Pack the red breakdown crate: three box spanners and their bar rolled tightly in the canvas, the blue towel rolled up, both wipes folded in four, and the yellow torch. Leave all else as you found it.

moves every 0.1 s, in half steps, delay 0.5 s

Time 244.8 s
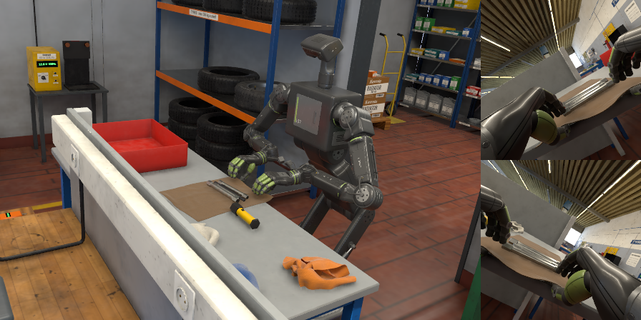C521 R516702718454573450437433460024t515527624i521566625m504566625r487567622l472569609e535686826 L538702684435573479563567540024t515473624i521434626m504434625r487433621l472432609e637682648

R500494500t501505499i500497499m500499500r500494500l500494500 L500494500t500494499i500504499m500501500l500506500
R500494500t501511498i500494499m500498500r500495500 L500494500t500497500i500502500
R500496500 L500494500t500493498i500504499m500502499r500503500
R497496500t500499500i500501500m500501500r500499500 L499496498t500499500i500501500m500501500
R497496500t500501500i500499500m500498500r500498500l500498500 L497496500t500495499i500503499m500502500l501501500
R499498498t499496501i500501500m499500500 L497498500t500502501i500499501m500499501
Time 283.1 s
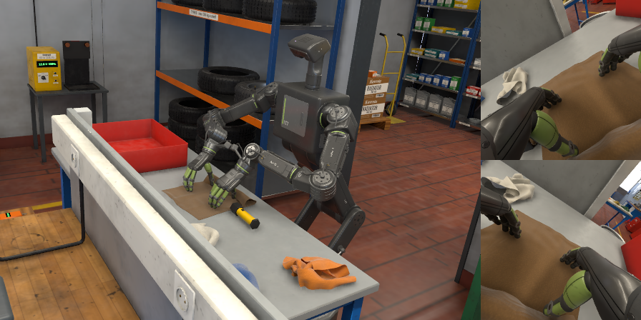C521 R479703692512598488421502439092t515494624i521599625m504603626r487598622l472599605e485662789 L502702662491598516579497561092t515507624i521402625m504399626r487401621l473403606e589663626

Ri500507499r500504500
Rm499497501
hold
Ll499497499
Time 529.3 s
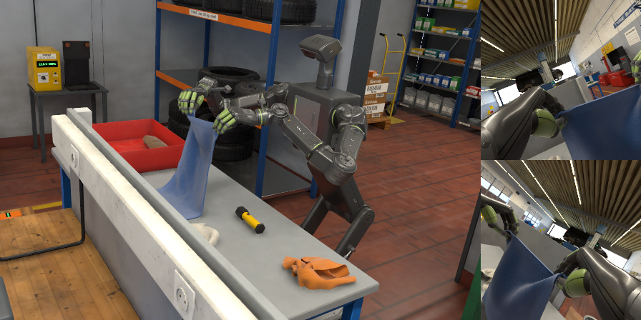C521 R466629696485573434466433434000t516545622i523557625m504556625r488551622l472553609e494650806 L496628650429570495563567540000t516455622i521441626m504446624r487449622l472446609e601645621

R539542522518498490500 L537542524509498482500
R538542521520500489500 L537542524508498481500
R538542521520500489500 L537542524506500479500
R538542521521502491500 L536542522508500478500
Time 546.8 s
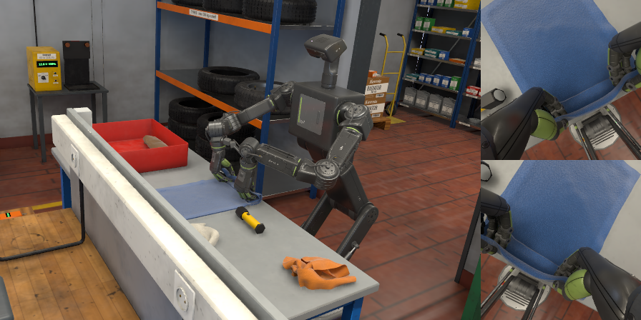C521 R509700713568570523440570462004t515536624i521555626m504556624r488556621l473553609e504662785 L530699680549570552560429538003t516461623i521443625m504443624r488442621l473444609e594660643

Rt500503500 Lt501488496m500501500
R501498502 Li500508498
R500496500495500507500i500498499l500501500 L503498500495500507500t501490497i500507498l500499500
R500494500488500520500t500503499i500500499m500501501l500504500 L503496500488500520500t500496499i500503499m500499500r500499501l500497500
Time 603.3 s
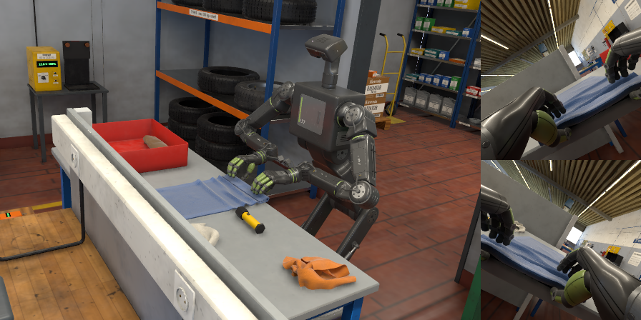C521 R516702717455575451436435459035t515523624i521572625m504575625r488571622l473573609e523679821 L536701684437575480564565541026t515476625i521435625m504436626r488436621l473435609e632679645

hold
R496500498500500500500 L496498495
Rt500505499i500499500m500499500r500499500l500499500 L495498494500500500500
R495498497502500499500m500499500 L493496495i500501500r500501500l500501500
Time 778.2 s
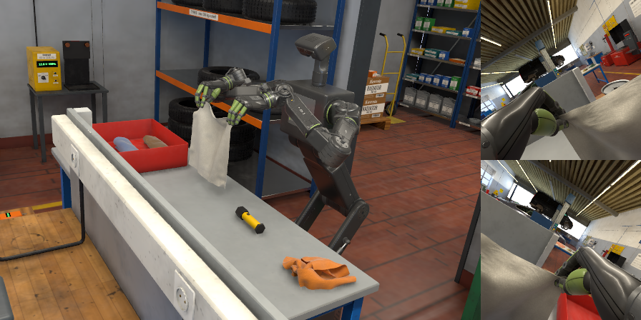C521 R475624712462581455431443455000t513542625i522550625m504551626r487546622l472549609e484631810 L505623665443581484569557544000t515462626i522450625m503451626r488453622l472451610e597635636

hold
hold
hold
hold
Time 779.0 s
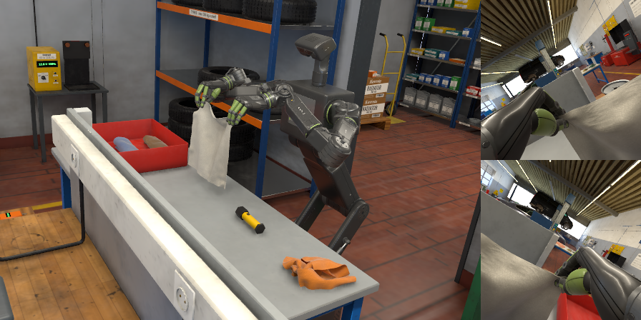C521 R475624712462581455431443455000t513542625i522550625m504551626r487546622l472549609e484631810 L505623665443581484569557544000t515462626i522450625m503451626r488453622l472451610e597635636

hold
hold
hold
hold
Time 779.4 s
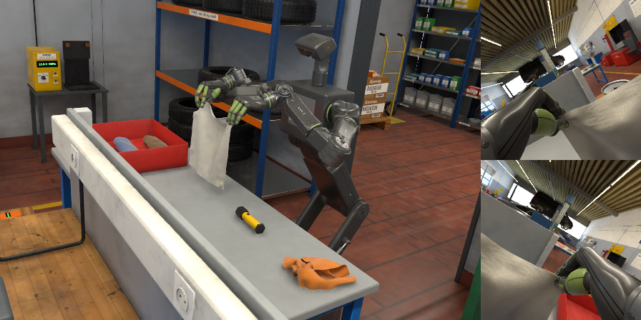C521 R475624712462581455431443455000t513542625i522550625m504551626r487546622l472549609e484631810 L505623665443581484569557544000t515462626i522450625m503451626r488453622l472451610e597635636

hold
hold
R517510515503500495500 L517510512503500495500
R530522527507500489500 L532522520507500489500
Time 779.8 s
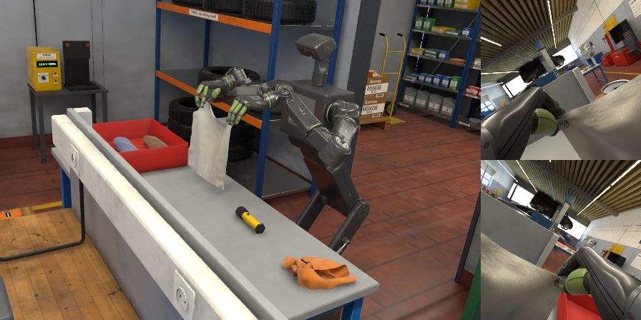C521 R475624712462581455431443455000t513542625i522550625m504551626r487546622l472549609e484631810 L505623665443581484569557544000t515462626i522450625m503451626r488453622l472451610e597635636

R534526532508500488500 L540526524507500487500
R534526532510500487500 L540526524507500487500
R531528529509500485500 L536528522508500488500
R529528526508500488500 L532528520508500488500
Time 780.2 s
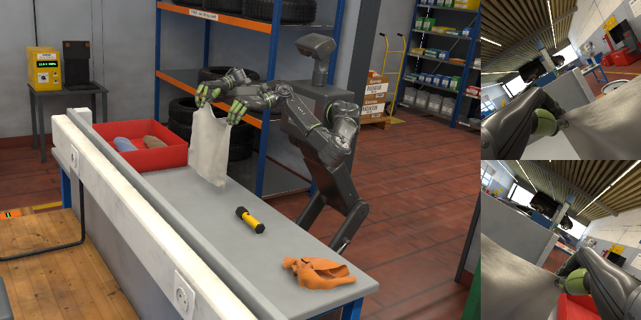C521 R475624713462581455431443455000t513542625i522550625m504551626r487546622l472549609e484631810 L505623665443581485569557544000t515462626i522450625m503451626r488453622l472451610e597635636

R524528519507502489500 L525526515507500489500
R517526515505502491500 L517526512505500491500
R506526508505500493500 L509528505504500492500
R497526503 L500526500503500495500
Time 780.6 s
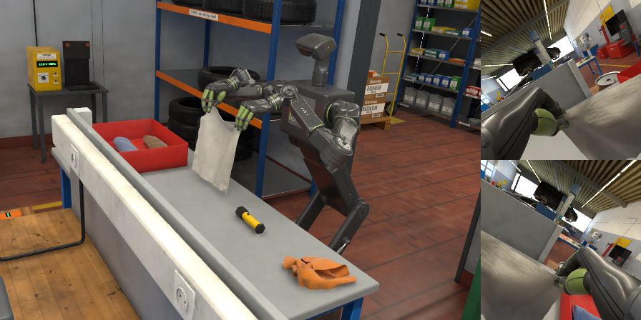C521 R482631719471587460426453452000t513542625i522550625m504551626r487546622l472549609e485632813 L514630671451587489574547548000t515462626i522450625m503451626r488453622l472451610e599636636

R489526496 L489524493
R484524490 L484524490
R480520485e501508504 L480522488498500501500
R480518485498500501500 L477520485
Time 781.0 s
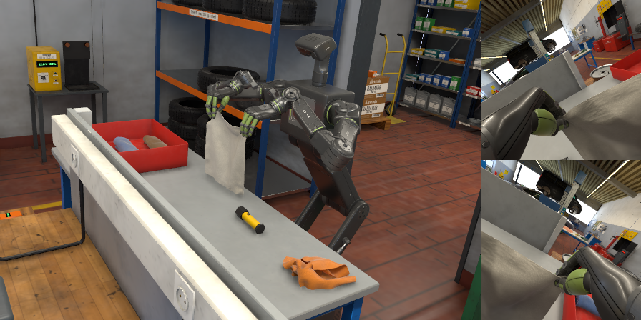C521 R487637723477591465422461451000t513542625i522550625m504551626r487546622l472549609e485634815 L518636674458591494577539550000t515462626i522450625m503451626r488453622l472451610e600638636

R476516486498500504500 L477516485498502504500
R476516486 L477516485498500504500e506508501
R477516485498500504500 L476516486498500504500e501506502
R476516483 L475516485498500504500
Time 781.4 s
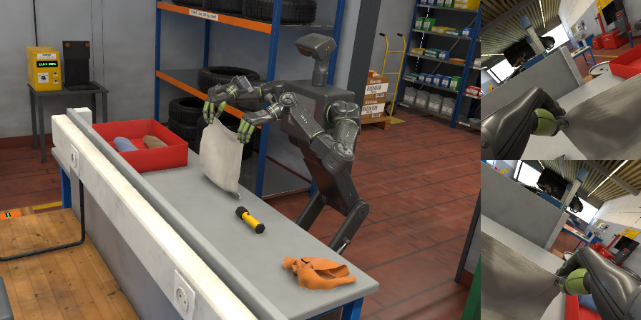C521 R484643722478591465422462450000t513542625i522550625m504551626r487546622l472549609e486637816 L516642672460591495578537550000t515462626i522450625m503451626r488453622l472451610e601641636

R477518485497500503500 L477518485498500504500
R477520485497500503500 L477520485
R477522485498500504500 L479522486497500503500
R479522486498500504500 L479522486498500504500
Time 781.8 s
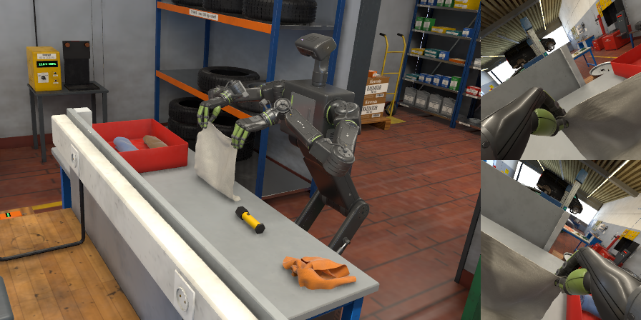C521 R478647718476591465423460450000t513542625i522550625m504551626r487546622l472549609e487639817 L510646668458590494577540549000t515462626i522450625m503451626r488453622l472451610e602643636

R479524486498500504500 L479524486498500504500
R479526486497500503500 L479526486498500504500
R479528486497500503500 L479528486498500504500
R479526486 L479528486
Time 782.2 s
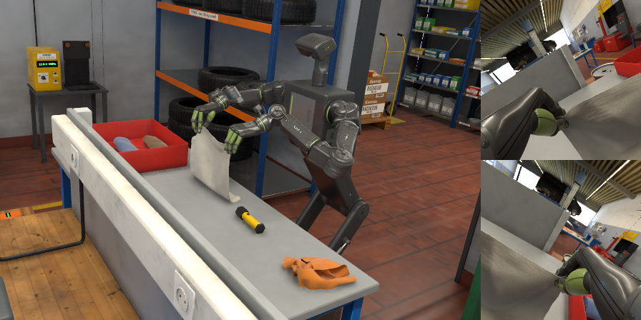C521 R473651715475590463423458451000t513542625i522550625m504551626r487546622l472549609e487642816 L505650665456589493577542549000t515462626i522450625m503451626r488453622l472451610e602646637

R479526486498500504500 L479528486497500503500
R479526486e502510493 L479526486
R479528486498500504500e502510493 L479526486498500504500
R479526486e502512490 L479526486
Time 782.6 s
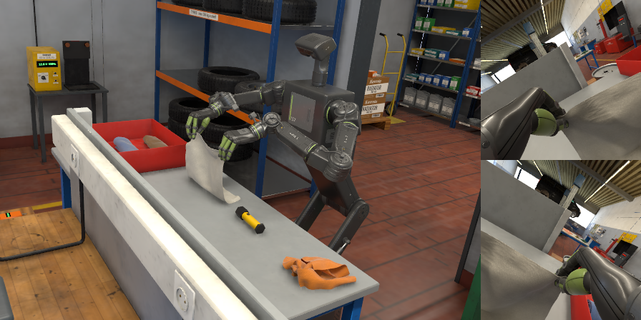C521 R468657712473588462425456451000t513542625i522550625m504551626r487546622l472549609e488646815 L500656661454588491576544548000t515462626i522450625m503451626r488453622l472451610e602649638

R479526486497500503500e504514489 L480526488498500504500
R479526486 L479526486
R479526486498500504500 L479528486498498504500
R481524487 L480524488e491508508
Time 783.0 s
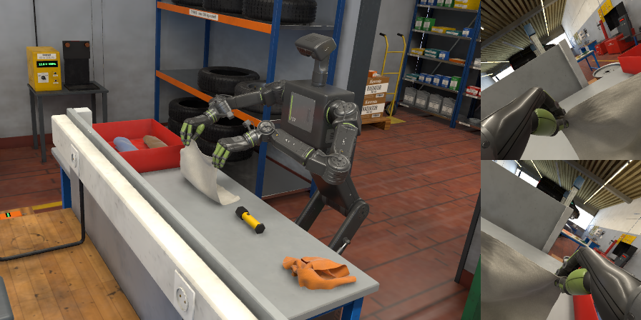C521 R462664708471587461426453452000t513542625i522550625m504551626r487546622l472549609e489649814 L494663658452587490575547547000t515462626i522450625m503451626r488453622l472451610e601653640

R489514493 L489514493498500501500
hold
hold
R503496500498502501500
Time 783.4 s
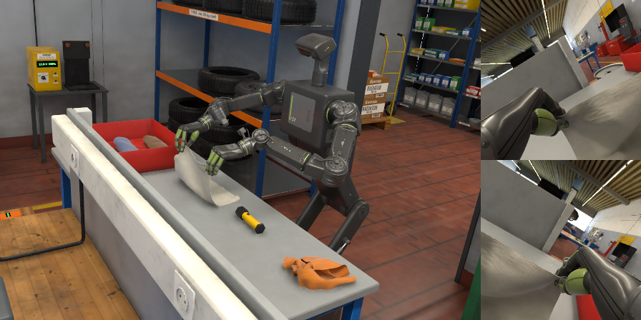C521 R457671704469586459427451453000t513542625i522550625m504551626r487546622l472549609e490652812 L488670654450586489574549547000t515462626i522450625m503451626r488453622l472451610e600656641

hold
R501498502500500500500
hold
hold
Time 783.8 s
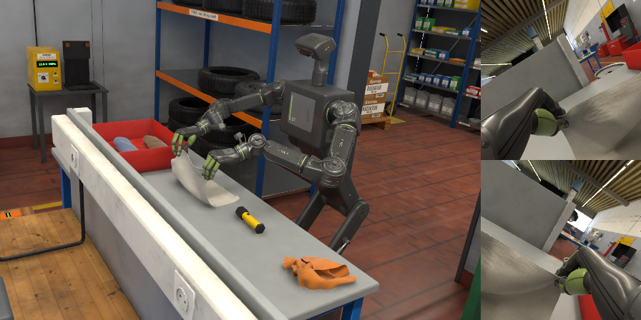C521 R454674703468586459427451453000t513542625i522550625m504551626r487546622l472549609e490654811 L486673653449585488573550546000t515462626i522450625m503451626r488453622l472451610e599657642

hold
R503498500
L500498503
L498498501
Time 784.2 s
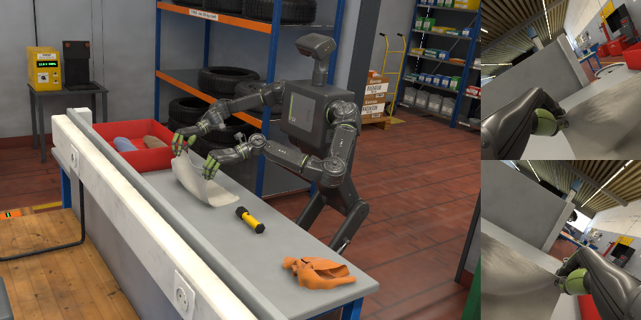C521 R454673703468585459427450453000t513542625i522550625m504551626r487546622l472549609e490654811 L486673653449585488573550547000t515462626i522450625m503451626r488453622l472451610e599657642

hold
hold
hold
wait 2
R509506511497500505500 L512506508497500505500
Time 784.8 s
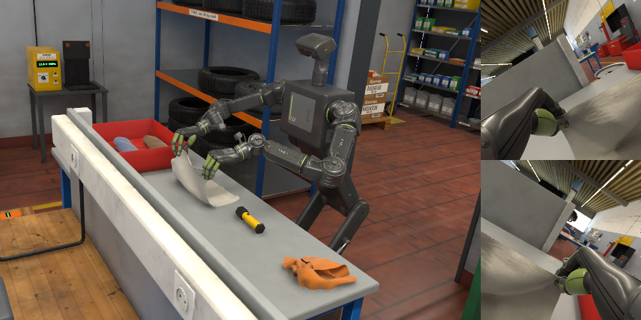C521 R454674703468585459427450453000t513542625i522550625m504551626r487546622l472549609e490654811 L486673653449585488573550547000t515462626i522450625m503451626r488453622l472451610e599657643

R515514519495500509500 L520514515495500509500
R520518522493500511500 L524518517493500511500
R520516522492500509500 L522518518495500509500
R520520522494500508500 L522520518495500509500
R521520519496500508500 L524520517495500509500
R522522518496500508500 L525522518495500507500
R524522519495500507500 L525522518497500505500
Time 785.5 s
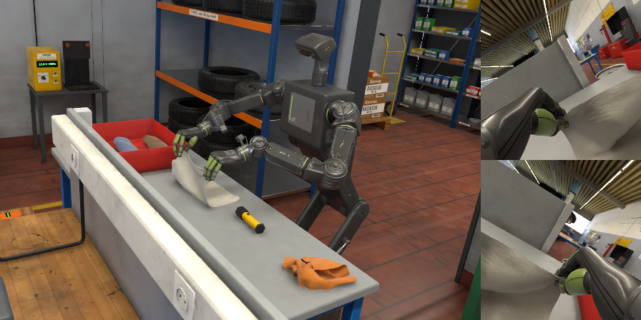C521 R456675705465584458429447454000t513542625i522549625m504551626r487546622l472549609e492656813 L488674654446583486571553545000t515462626i522450625m503451626r488453622l472451610e601660643

R525522521497500505500e515514521 L525522518497500505500e521516506
R524520519497500505500e512512518 L524520519497500505500e521514506
R524520519497500505500e515514519 L524520519497500505500e520518509
R524522519497500505500e518516519 L525522518497500505500e522520511
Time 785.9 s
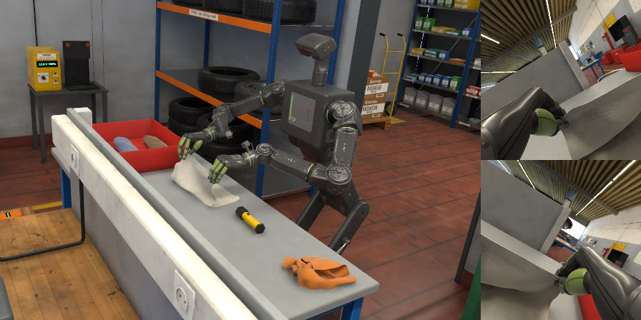C521 R460680709460579454433440457000t513542625i522549625m504551626r487546622l472549609e495661819 L492679658440579483567560543000t515461626i522450626m503451626r488453622l472451610e607665645

R524522519497500505500e520516518 L525522518497500505500e523518512
R524520517497500505500e518516516 L524522517497500505500e522518511
R524520517497500505500e517514515 L524520517497500505500
R521520516497500505500 L523518515498500504500
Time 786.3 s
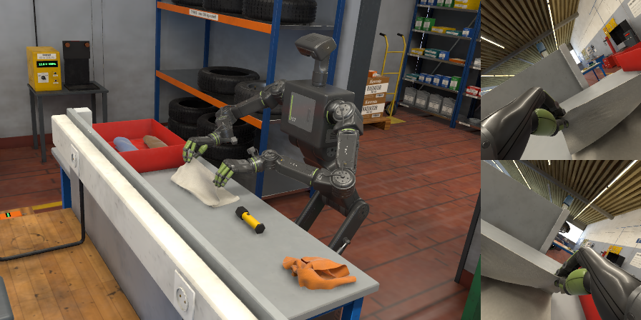C521 R464684713457576452435436458000t513542625i522549625m504551626r487546622l472549609e499665823 L497683661438576481565564541000t515461626i522450626m503451626r488453622l472451610e612669647

R521518516 L520518515498500504500
R520518515498500501500 L520518515
R520516515498500501500 L520516515498500501500
R521516514500500503500 L521516514
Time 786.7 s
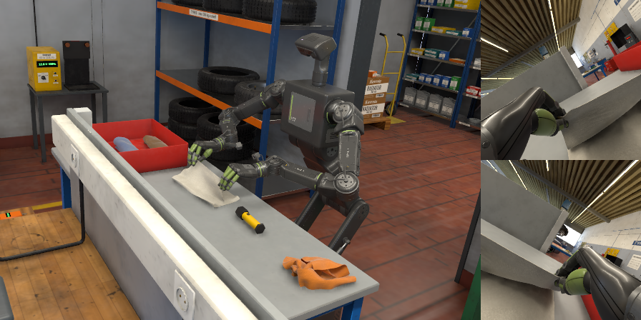C521 R469689717453573449438432460000t513542625i522549625m504550626r487546622l472549609e503668828 L502689665434572479562568539000t515461626i522450626m503451626r488453622l472451610e617673649

R520516512500500503500 L521518514500500503500
R520516512497500503500 L519516513
R519516513 L519516513498500501500
R517514512 L519514513498500501500
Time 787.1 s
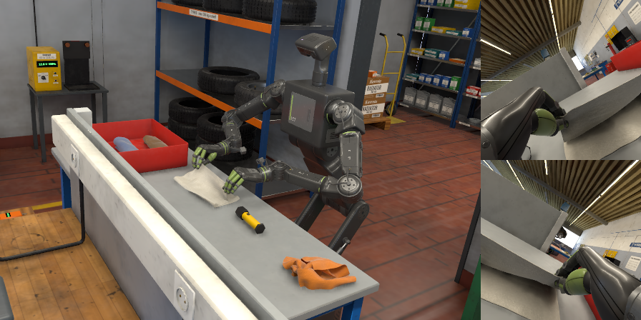C521 R474694720451570448440430461000t513542625i522549625m504550626r487546622l472549609e506671831 L506693669432570478560570538000t515461626i522450626m503451626r488453622l472451610e621676652

R512508508 L512508508
hold
hold
hold
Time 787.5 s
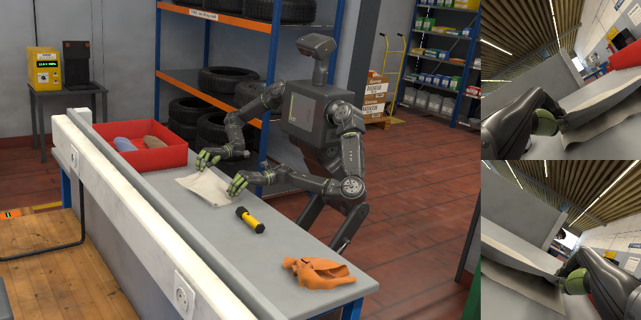C521 R477697723450569448441429462000t513542625i522549625m504550626r487546622l472549609e510673833 L510697671431569477559571538000t515461626i522450626m503451626r488453622l472451610e625679654

hold
R501498502
R498498501
hold
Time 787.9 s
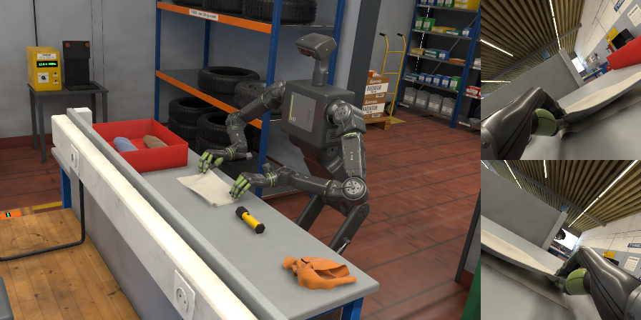C521 R480700725450569447441428462000t513542625i522549625m504550626r487546622l472549609e511674835 L513699673431569477559572537000t515461626i522450626m503451626r488453622l472451610e627680655

R501498502
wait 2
R504502502 L499500498
R507504505t505530486 L495504497
R507504505t504522490i498489495m500495497r500503500l500502500 L495504497t503474489i498513494m502505496r499498500l500498500
Rt503508496i499498498m500500498r500506500l500505500 L496502498t501488496i499503498m501500498r499495500l498494501
Rt502495499i499506499m500507499r500508500l500509500 Lt500502498i499494499m501492499r500490500l500492500
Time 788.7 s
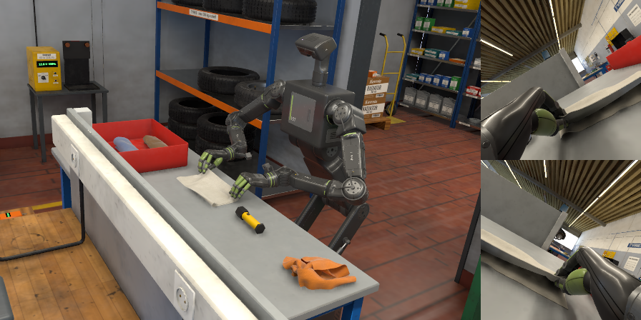C521 R480700725450569447441428462000t513542625i522549625m504550626r487546622l472549609e511674835 L513699673431569477559572537000t515461626i522450626m503451626r488453622l472451610e627680655

R501498502t502493500i499509500m500507500r500507500l500508500 Lt499504499i496492500m500492499r500490500l500491500
Rt503492501i499508500m501507501r500507500 Lt500506499i497493499m500493499
Ri499505501m500503501l500504500 Lt500504500r500497500l501496499
Rt500499500i500501500 Lt500501500i500499500m500500501
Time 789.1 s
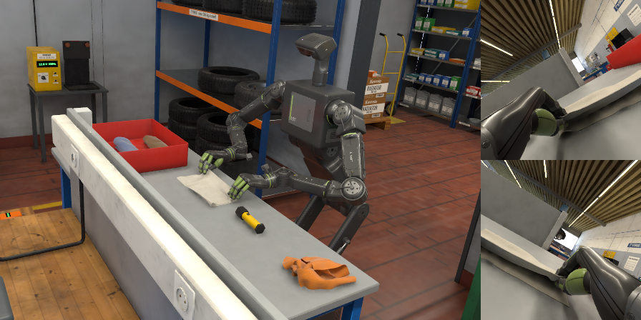C521 R480701725450569447441428462000t513542625i522550626m504551625r488548622l472550609e512674835 L511700672431569477559572537000t516461625i524450626m504450626r488452622l472450610e626680655

Rt500499500i500501500m500501500r500503500l500503500 Lt500502501i501499501m500499501r500498500l500497500
hold
Rt500497500i500502500m500503500r500503500l500503500 Lt500503500i500498500m500498500r500497500l500496500
Rm500502500
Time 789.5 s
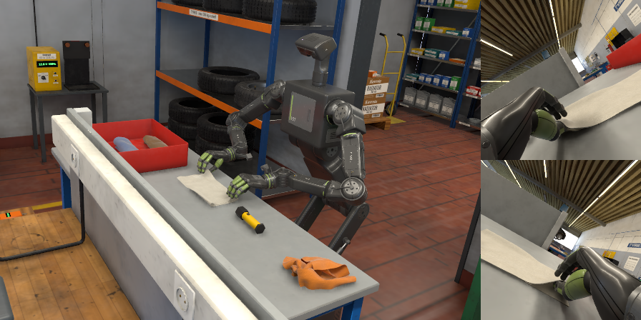C521 R480701726450569447441428462008t515536624i521559625m504559625r488557622l472558609e512674835 L511700672431569477559572537008t515464624i521442625m504441625r487442622l472441610e626680655

hold
Rr500501500 Lm500499500
Rt500498500i500502500m500502500r500502500l500502500 Lt500502500i500498500m500498500r500498500l500498500
R505496503r500502500 L504496502e499496496
R509496505t500497500i500503500m500502500r500503500l500503500 L508496504t500503500i500497500m500497500r500497500l500498500e501496494
R512498508e498496504 L513496507
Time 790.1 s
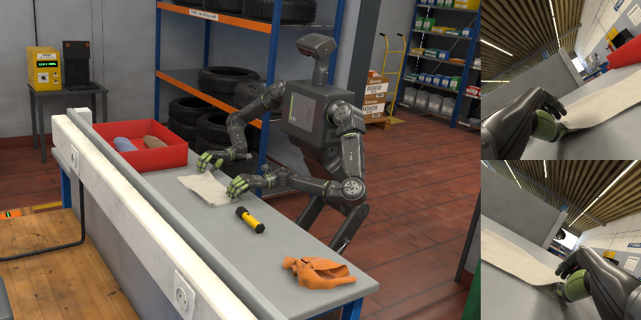C521 R480701726450569447441428462013t515533624i521561625m504561626r487561622l472563609e512674835 L511700672431569477559572537014t515467624i521439625m504439626r487438622l473436609e626680655

R516498510t500498500i500502500m500502500r500502500l500502500e497494505 L516498510i500498500m500498500r500498500l500498500
R519496510502500499500e502496509 L519498513502500499500
R520496512t500498500i500502500m500502500r500501500l500502500e505498509 L521496514t500502500i500499500m500499500r500499500
R521494514502500496500i500501500r500501500 L523494512502500496500i500499500r500499500
R521494514503500495500t500498500i500502500m500502500r500502500l500502500 L523494512503500495500t500503500i500498500m500498500r500498500l500498500
